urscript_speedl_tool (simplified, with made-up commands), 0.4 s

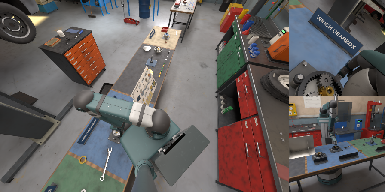R -256 921 184, -3 100 -9, -94 0 34, 28, tips 16 17 124, 15 77 125, 7 44 71. Base. Camera 1850, 0 86 52, 100 0 0

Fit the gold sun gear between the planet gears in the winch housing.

speedl(in_tool([-0.053, 0.001, -0.149, -0.02, 0.00, 0.22]), a=5)
rq_move(166)
set_thumb([0.000, 0.000, 0.000])
set_index([0.000, 0.000, 0.000])
set_middle([0.000, 0.000, 0.003])
set_base([0.000, 0.000, 0.000])
